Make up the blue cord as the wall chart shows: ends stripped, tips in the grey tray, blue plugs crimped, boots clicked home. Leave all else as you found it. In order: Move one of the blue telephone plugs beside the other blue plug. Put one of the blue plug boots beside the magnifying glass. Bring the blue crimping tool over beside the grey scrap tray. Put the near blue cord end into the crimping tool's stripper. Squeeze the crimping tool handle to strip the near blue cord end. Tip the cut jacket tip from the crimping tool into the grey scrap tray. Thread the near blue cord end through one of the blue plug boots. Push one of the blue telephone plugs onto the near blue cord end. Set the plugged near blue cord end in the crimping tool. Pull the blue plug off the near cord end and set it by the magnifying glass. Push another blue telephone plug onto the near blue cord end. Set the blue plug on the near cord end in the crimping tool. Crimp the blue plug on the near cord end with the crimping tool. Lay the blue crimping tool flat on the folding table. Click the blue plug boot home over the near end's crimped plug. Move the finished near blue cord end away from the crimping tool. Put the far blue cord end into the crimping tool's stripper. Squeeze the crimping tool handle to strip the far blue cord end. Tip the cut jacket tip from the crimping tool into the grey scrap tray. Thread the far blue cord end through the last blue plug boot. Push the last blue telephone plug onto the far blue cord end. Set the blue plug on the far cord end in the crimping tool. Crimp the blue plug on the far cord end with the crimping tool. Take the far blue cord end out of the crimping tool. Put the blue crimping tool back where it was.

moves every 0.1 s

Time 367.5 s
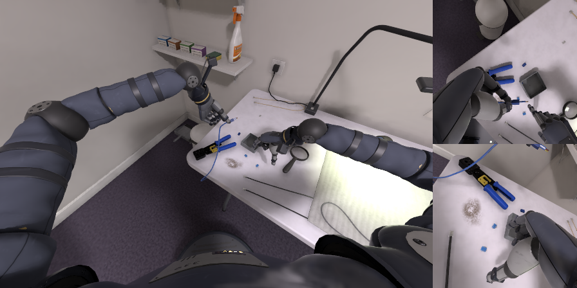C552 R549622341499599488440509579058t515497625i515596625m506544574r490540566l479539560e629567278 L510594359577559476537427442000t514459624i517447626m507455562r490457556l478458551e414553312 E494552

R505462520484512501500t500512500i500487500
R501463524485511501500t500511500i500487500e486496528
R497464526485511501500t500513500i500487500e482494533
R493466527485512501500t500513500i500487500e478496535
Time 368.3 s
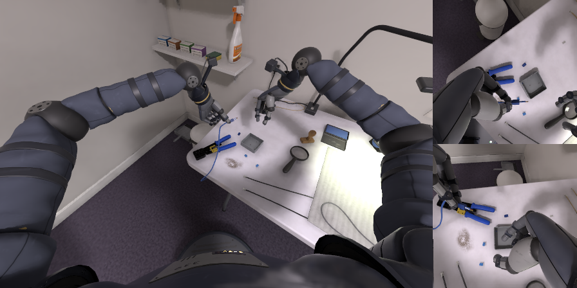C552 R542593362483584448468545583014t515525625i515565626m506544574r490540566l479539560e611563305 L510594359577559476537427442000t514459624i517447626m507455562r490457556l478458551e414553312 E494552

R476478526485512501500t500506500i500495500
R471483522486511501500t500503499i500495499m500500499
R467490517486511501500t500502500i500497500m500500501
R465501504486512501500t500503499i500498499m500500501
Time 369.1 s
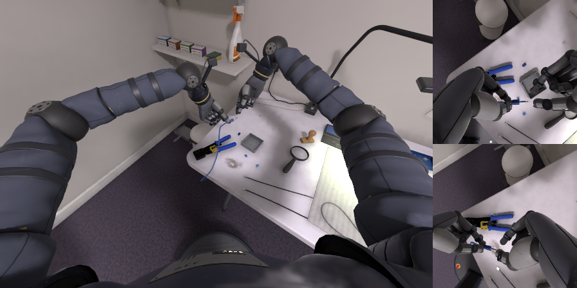C552 R522589367465563431487570570001t515534624i516557624m506544573r490540565l479539558e588562320 L510594359577559476537427442000t514459624i517447626m507455562r490457556l478458551e414553312 E494552

Rt500499501i500503501m500500501r500500501l500500501
Rr500500502
hold
R499502496t500501500i499500500
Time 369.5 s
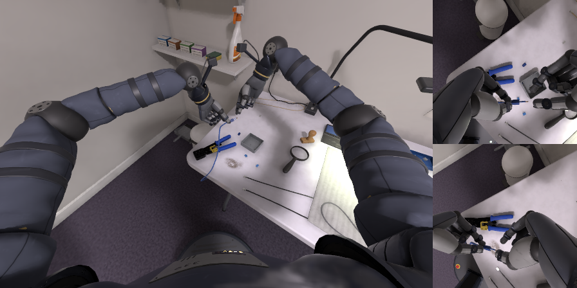C552 R522589367465563431487570570004t515533625i516560626m506544574r490540566l479539560e588562320 L510594359577559476537427442000t514459624i517447626m507455562r490457556l478458551e414553312 E494552

R496507491t500501500e506502497
R494509489
R496507492
R497505495
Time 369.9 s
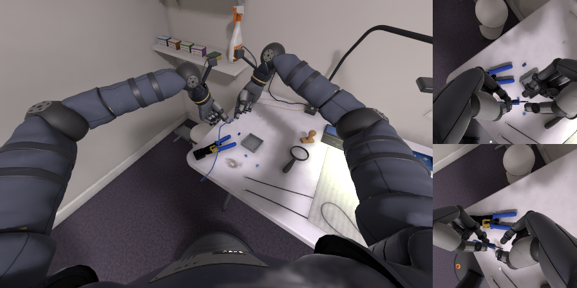C552 R520592364465563431487570570003t515533625i516560625m506544574r490540566l479539560e590563319 L510594359577559476537427442000t514459624i517447626m507454562r490457556l478458551e414553312 E494552

R498504496
R498503497
R499501498
hold
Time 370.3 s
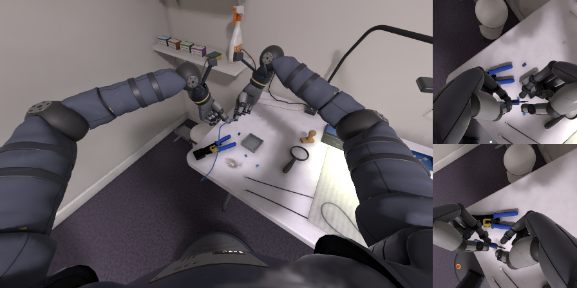C552 R519594362465563431487570570003t515533625i516560625m506544574r490540566l479539560e591564319 L510594359577559476537427442000t514459624i517447626m507455562r490457556l478458551e414553312 E494552

hold
R500499500
R500498500
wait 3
R500499501
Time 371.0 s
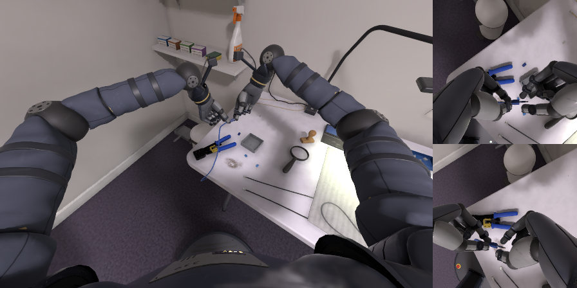C552 R519593362465563431487570570003t515533625i516560625m506544574r490540566l479539560e591564319 L510594359577559476537427442000t514459624i517447626m507455562r490457556l478458551e414553312 E494552

hold
R499499500
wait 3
Rt500506500i501496500
hold
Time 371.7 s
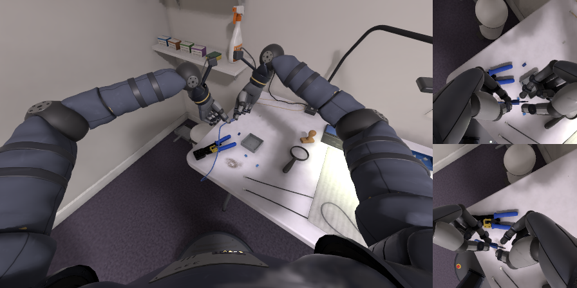C552 R519593363465563431487570570001t515535625i516559625m506544574r490540566l479539560e591564319 L510594359577559476537427442000t514459624i517447626m507455562r490457556l478458551e414553312 E494552

Rt500506500i501495500
Rt500505500i500495500
Rt500505500i500495500
Rt500504499i500498499
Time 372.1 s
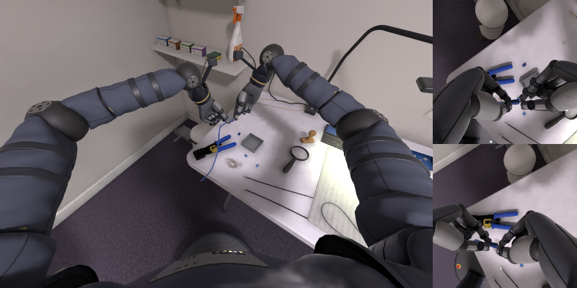C552 R519593363465563431486570570000t515540625i516554626m506544574r490540566l479539560e591564319 L510594359577559476537427442000t514459624i517447626m507455562r490457556l478458551e414553312 E494552

Ri501497498m500500498r500500498l500501498
Rt501504498i501498498
Ri500500499m500500497r500500498l501501498
Ri500501499r500501498
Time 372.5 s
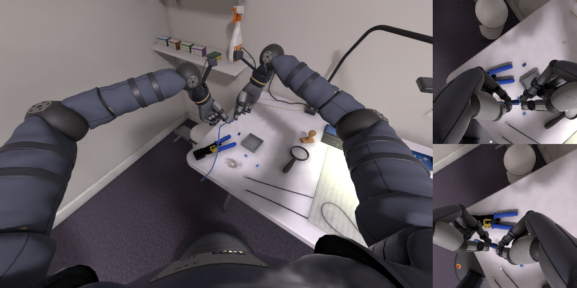C552 R519593363465563431487570570000t515539625i517552626m506544571r490540564l479540558e591564319 L510594359577559476537427442000t514459624i517447626m507455562r490457556l478458551e414553312 E494552

Rt501509497i500498498m500500498r500501498l500500498
Rt501510497i500498498m500500497r500500497l500500498
Rt501509497i501497498m500500497r500500497l500500498
Ri501497498m500500497l500501498
Ri501497498r500501498l500501498
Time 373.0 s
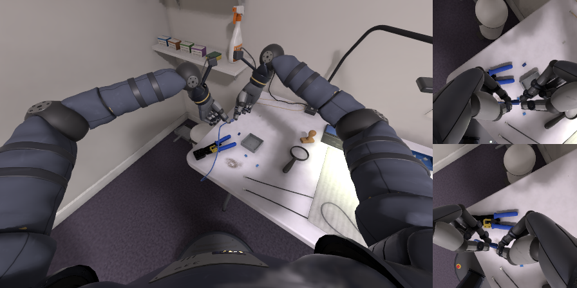C552 R519593363465563431487570570000t515539625i517552626m506544567r490541560l478541554e591564319 L510594359577559476537427442000t514459624i517447626m507455562r490457556l478458551e414553312 E494552

hold
hold
Rt501511496i500496497m500501499r500501499l500500499
Rt501514495i501493496m500501498r499501498
Ri501491495m500501497l500501498
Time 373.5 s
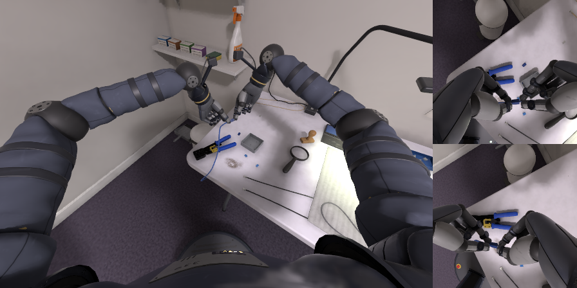C552 R519593363465563431487570570000t515541624i516554625m506545566r490542558l478541553e591564319 L510594359577559476537427442000t514459624i517447626m507455562r490457556l478458551e414553312 E494552

Rt501513496i502488496r500501498
hold
Rt501511497m500500499
hold
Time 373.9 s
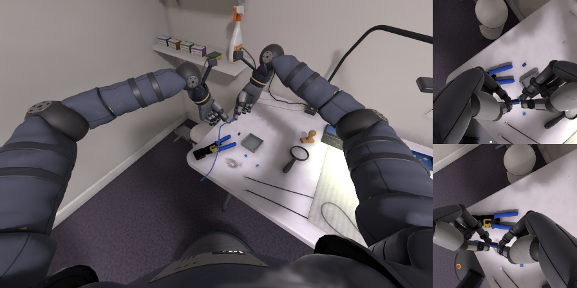C552 R519593363465563431487570570000t515542624i516554626m506545563r490543556l478542551e591564319 L510594359577559476537427442000t514459624i517447626m507455562r490457556l478458551e414553312 E494552

hold
Lt502491497i501509497m500501501l500501501
Rt502512495i502488495 Lt501499499i500502499m500500502r500502504l501502503
Lt501507500i499494499m500503507r500504506l501502506
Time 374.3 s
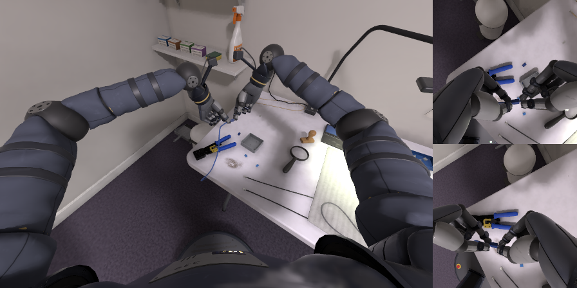C552 R519593363465563431487570570000t515542625i516554626m506545563r490543556l478542551e591564319 L510594359577559476537427442000t514460624i516447626m507455563r490458557l478459552e414553312 E494552

Lt501509500i499491500m500501510r500501505l501502507
Lt501509500i499490500r500500503
Lt500504500i499495500m500499504r500500502l500500502
Lm500500502r500500502l500500501
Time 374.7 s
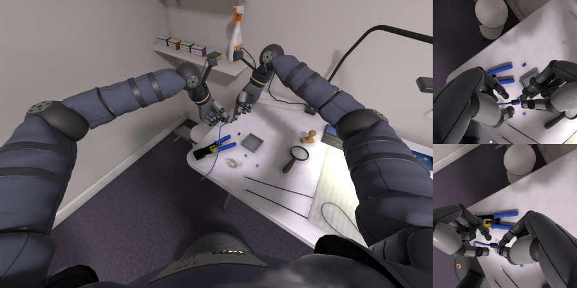C552 R519593363465563431487570570000t515541624i516554625m506545563r490543556l478542551e591564319 L510594359577559476537427442008t515469624i515437625m507456573r490460563l478461559e414553312 E494552

Lr500500502
Lr500500502
hold
Lr500500501
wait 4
L500499499
hold
hold
hold
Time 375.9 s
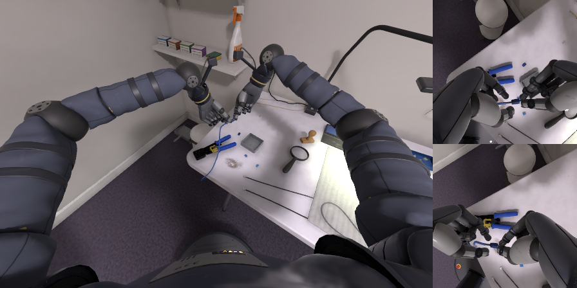C552 R519593363465563431487570570000t515541624i516554625m506545563r490543556l478542551e591564319 L510594358577559476537427442007t515469624i515437625m507456574r490460566l478461559e414553312 E494552

L502500501502501496500
L504500501504502493500
L504501501504502492500
L504500502505502492500
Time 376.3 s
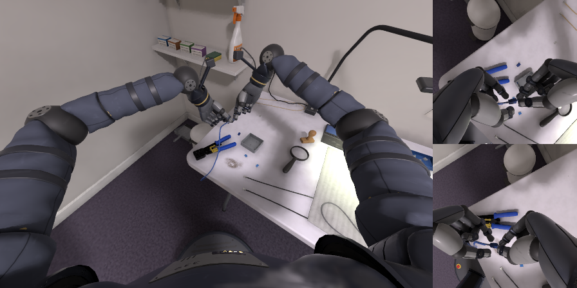C552 R519593363465563431487570570000t515541624i516554625m506545563r490543556l478542551e591564319 L512594359581554476530427438007t515469624i515437625m507456574r490460566l478461559e412556311 E494552

L504500502505502492500
L504500502505502492500
hold
hold
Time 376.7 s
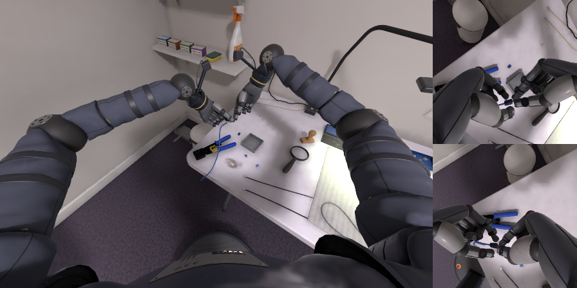C552 R519593363465563431487570570000t515541624i516554625m506545563r490543556l478542551e591564319 L513594360585547477521429433007t515469624i515437625m507456574r490460566l478461559e410561309 E494552

hold
hold
Lt500496500i500504500
hold
Lt500496500i500504500
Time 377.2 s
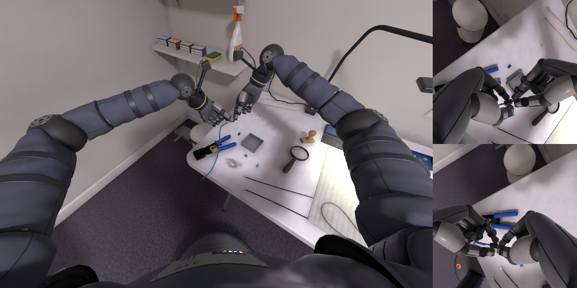C552 R519593363465563431487570570000t515541624i516554625m506545563r490543556l478542551e591564319 L513594360585547477521429433002t515465624i516441625m507456574r490460566l478461559e410561309 E494552

Lt500496500i500504500
Lt500498500i500502500m500500499r500500499
Li500502500m499500500r500500501
Lt500498499i500503499m500500499r500500499
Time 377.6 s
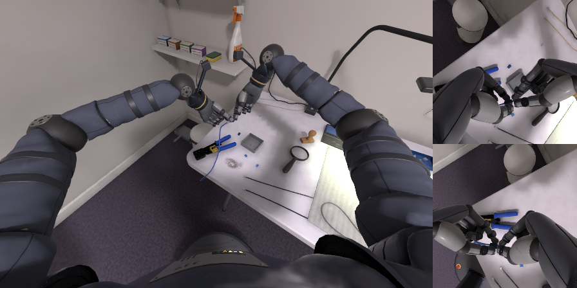C552 R519593363465563431487570570000t515541624i516554625m506545563r490543556l478542551e591564319 L513594360585547477521429433000t515463624i516443625m506456574r490460566l478461559e410561309 E494552

Lm500500498r500500498l501499498
Lm500500497
Lr500500498
Ll500500499
Lm500500499
hold
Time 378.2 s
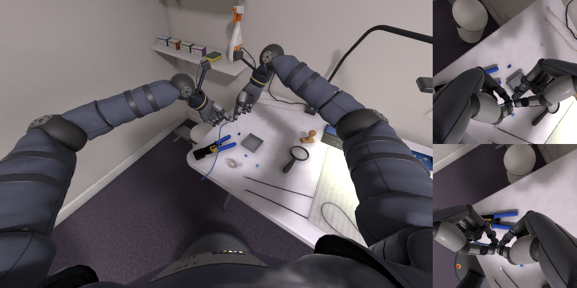C552 R519593363465563431487570570000t515541624i516553625m506545563r490543556l478542551e591564319 L513594360585547477521429433000t515463624i516444625m506456571r490460563l479460557e410561309 E494552

L500500499
L498500498
L496501498
L496501498
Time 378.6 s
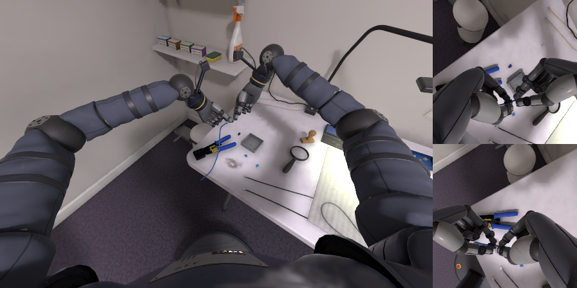C552 R519593363465563431487570570000t515541624i516553625m506545563r490543556l478542551e591564319 L512594359585547477521429433000t515463624i516444625m506456571r490460563l479460557e409561309 E494552

L496500498
L496500498
L497501498
hold
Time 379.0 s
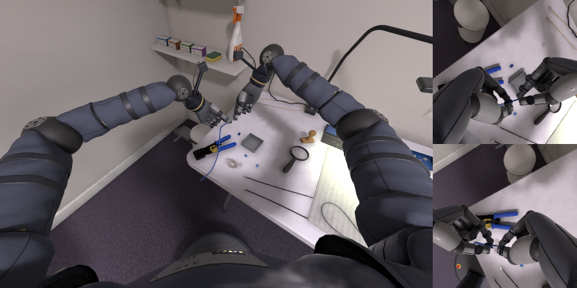C552 R519593363465563431487570570000t515541624i516553625m506545563r490543556l478542551e591564319 L511595358585547477521429433000t515463624i516444625m506456571r490460563l479460557e408561308 E494552

hold
hold
Lt500499500i500501500
Lt500499500i500500501
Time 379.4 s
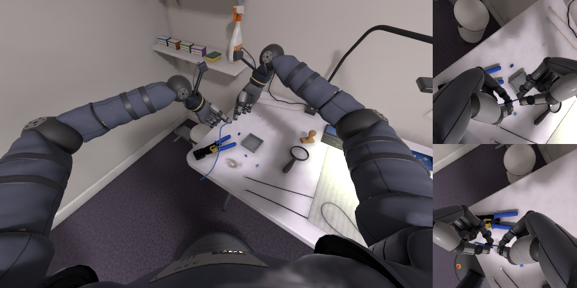C552 R519593363465563431487570570000t515541624i516554625m506545563r490543556l478542551e591564319 L511595358585547477521429433000t515463624i516444625m506456571r490460563l479460557e407561308 E494552

Lt500502500i500498500
Lt500503500i500497499
Lt500503500
Li499497500m500500501r500500501l500500501
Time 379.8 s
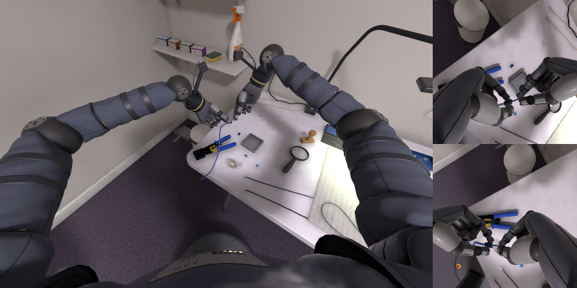C552 R519593363465563431487570570000t515541624i516554625m506545563r490543556l478542551e591564319 L511595358585547477521429433003t515466624i516441625m506456571r490460563l479460557e408561308 E494552

Lt500502500m500500502r500500502
Li499498500m500500502r500500502l500500502
Li500498500m500500502r500500502
Lm500500502
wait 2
Rt502511496i502487495 L501499500501499500500t501500500
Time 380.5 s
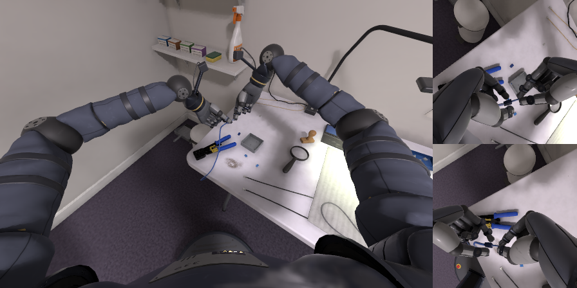C552 R519593363465563431487570570000t515541624i516554625m506545563r490543556l478542551e591564319 L511595358585547477521429433005t515467624i516438625m506456574r490460566l478460559e408561308 E494552

L503499501502499500500t501498500i500501500m500500498r500500499l501500499
L505499502502499500500t500500501i499499500m500501500r500500501l501501500
L506499502502499501500t500499500i500501500m500500499r500500499l500500499
L505498502502499501500m500500501r500500501l500500501
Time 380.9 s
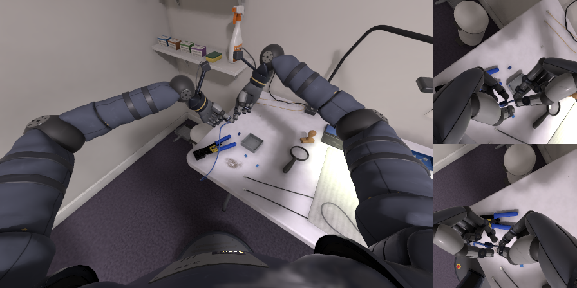C552 R519593363465563431487570570000t515541624i516553625m506545563r490543556l478542551e591564319 L513594359585548480523431431004t515467624i516439625m506456573r490460565l479461559e409561309 E494552

L504498502502499501500t500497499m500500499r500500499l500500501
Lt499500500m500500501r500500501
L501500500t500499500i500501500m500500499r500500499l500500499
Lt500499500r500499498
Lm500500498l500500498
Lt500501500i500499500m500500501r500500501l500500501
Lt500499500i500501500m500500501r500500501l501500500
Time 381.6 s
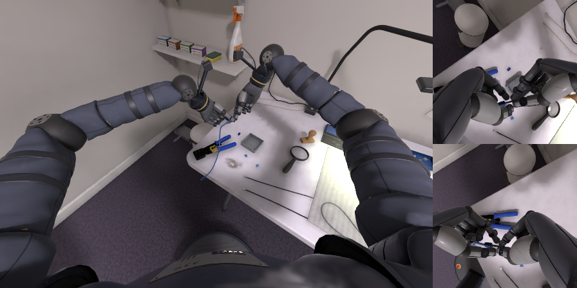C552 R519593363465563431487570570000t515541624i516553625m506545563r490543556l478542551e591564319 L514594360585549481524432430002t515465624i516440625m507456573r490460565l478461559e410560309 E494552

L499500500m500500499r500500499
Ll500500498
Lt500502500i500499500m500500501r500500501l500500501
L500500500
hold
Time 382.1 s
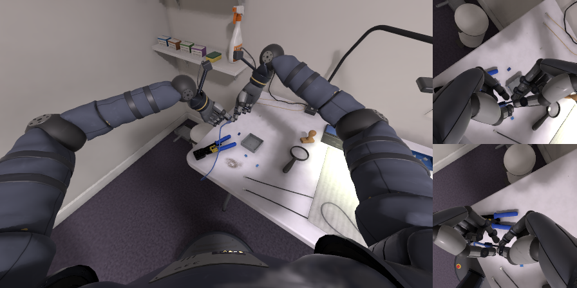C552 R519593363465563431487570570000t515541624i516553625m506545563r490543556l478542551e591564319 L514594360585549481524432430003t515466624i516440625m507456574r490459565l479461559e410560309 E494552

Lt500497501i500502501r500500501
L500500500i500503501
Lt500496500i500505500
Lt500494500i501507500
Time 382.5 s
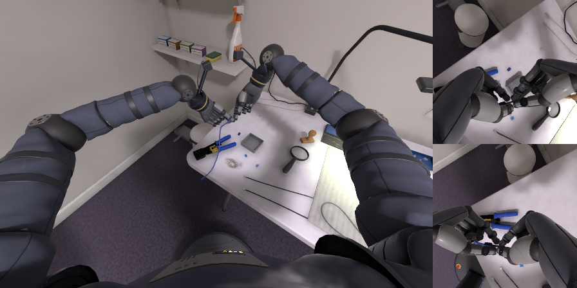C552 R519593363465563431487570570000t515541624i516553625m506545563r490543556l478542551e591564319 L514594360585549481524432430000t515463625i516444626m507456574r490460566l479461559e410560309 E494552

Lt500494500i501506500
hold
Lt500497498i500504498m500500499r500500499l500500499
Lm500500498r500500498l500500498
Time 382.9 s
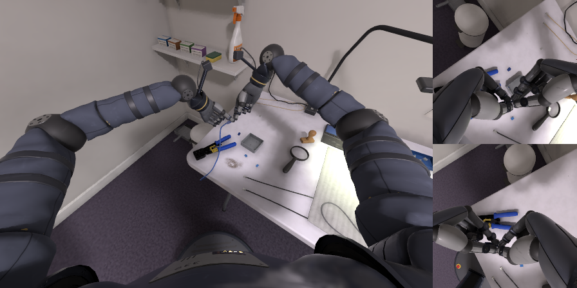C552 R519593363465563431487570570000t515541624i516553625m506545563r490543556l478542551e591564319 L514594360585549481524432430000t515461625i516446626m507456573r490460565l479461559e410560309 E494552

Lr500500497
Lm500500498l500500498
hold
Lt501496499i501504499m500500498
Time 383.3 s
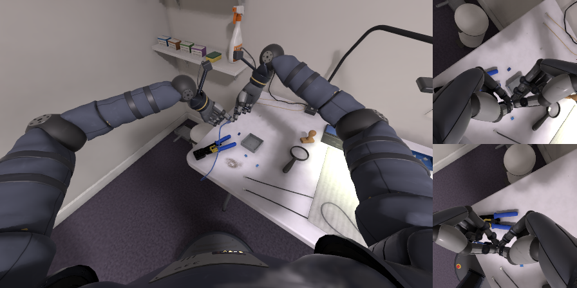C552 R519593363465563431487570570000t515541624i516553625m506545563r490543556l478542551e591564319 L514594360585549481524432430000t515461624i516446625m507456571r490460563l478461557e410560309 E494552

Lr500499499l501499499
Lm500500498r500499498
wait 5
Lt500495499i500505499m500500499l500500499
Lr499500499
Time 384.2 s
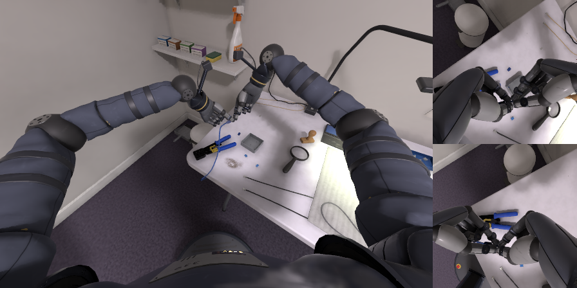C552 R519593363465563431487570570000t515541624i516553625m506545563r490543556l478542551e591564319 L514594360585549481524432430000t515461624i516447626m507456568r490459561l479460555e410560309 E494552

Li501505498
hold
hold
hold
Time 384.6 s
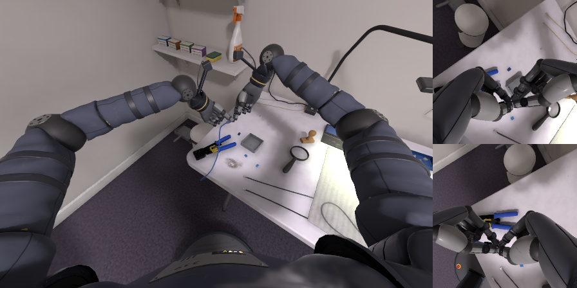C552 R519593363465563431487570570000t515541624i516553625m506545563r490543556l478542551e591564319 L514594360585549481524432430000t515460625i517447626m507456568r490459560l479460555e410560309 E494552

hold
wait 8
Lt500498499i500502499
Lt500501500i500501500
Lt500502500i500499500
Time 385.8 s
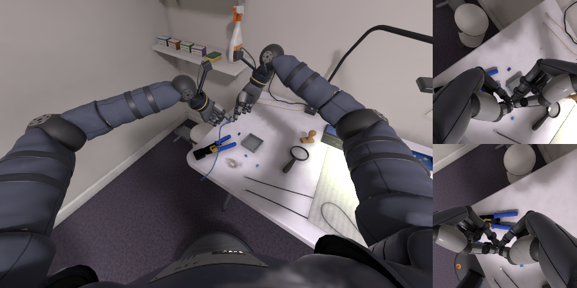C552 R519593363465563431487570570000t515541624i516553625m506545563r490543556l478542551e591564319 L514594360585549481524432430000t515461625i516446626m507456568r490459560l479460555e410560309 E494552

Lt500503500i500497500
Lt500504500i500496500
Lt500503500
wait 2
Lm500500501r500500501l500500501
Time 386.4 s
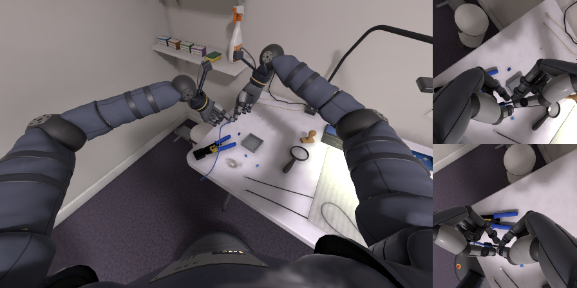C552 R519593363465563431487570570000t515541624i516553625m506545563r490543556l478542551e591564319 L514594360585549481524432430001t514465625i517442626m507456568r490459560l479460555e410560309 E494552

Lm500500502r500500502l500500502
L501501499i499499500m500499503r500501503
Lm500500502r500501503l500500502
Lm500500502r500500502
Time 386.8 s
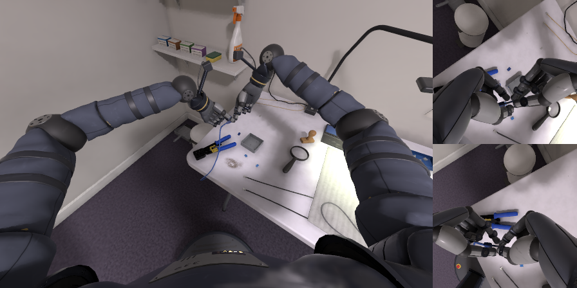C552 R519593363465563431487570570000t515541624i516553625m506545563r490543556l478542551e591564319 L514594360585549481524432430002t515465624i516441626m507456571r490460564l478460558e410560309 E494552

hold
Lm500500502l501501501
Lt501495500i501506500m499500503r500500502l501501502
hold
Lt500494500i501507499m500500501
Lt500494500
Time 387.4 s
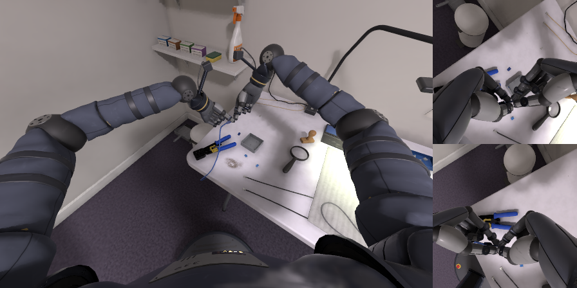C552 R519593363465563431487570570000t515541624i516553625m506545563r490543556l478542551e591564319 L514594360585549481524432430000t515461625i516446626m506456574r490460566l479461560e410560309 E494552

Lt500497499i500504499m500500499r500500499l500500499
Lm500500498r500500498l500500498
Lt501498498m500500497r500500497
Ll501500498
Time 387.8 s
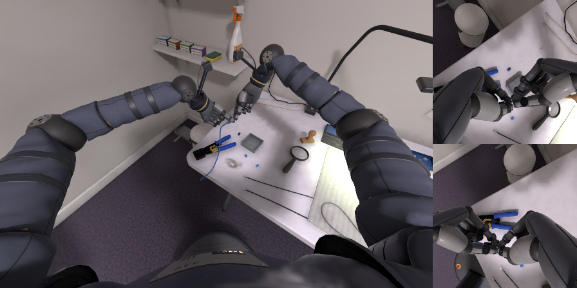C552 R519593363465563431487570570000t515541624i516553625m506545563r490543556l478542551e591564319 L514594360585549481524432430000t515461625i516447626m506456572r490460564l478461558e410560309 E494552

hold
Lt501496499m500500499
L500499500i501505498m500500498r500499498l500500499
Lt501495499
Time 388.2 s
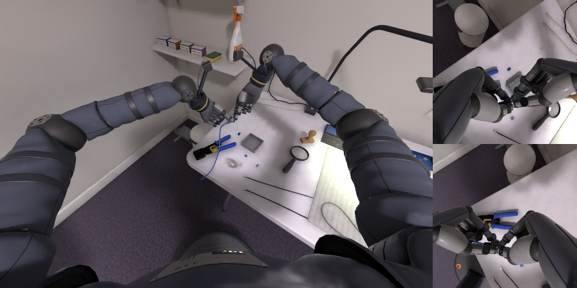C552 R519593363465563431487570570000t515541624i516553625m506545563r490543556l478542551e591564319 L514594360585549481524432430000t515461624i516447626m506456570r490460563l479461557e410560309 E494552

Lm500500498l500499499
Lr500500499l500499499
hold
hold
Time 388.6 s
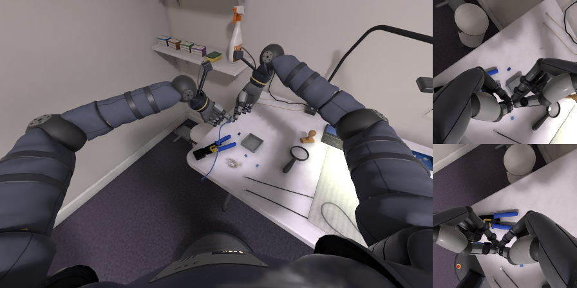C552 R519593363465563431487570570000t515541624i516553625m506545563r490543556l478542551e591564319 L514594360585549481524432430000t515461624i516447626m506456568r490459561l478460555e410560309 E494552

hold
hold
hold
Li501506498m500500499r500500499l501500499
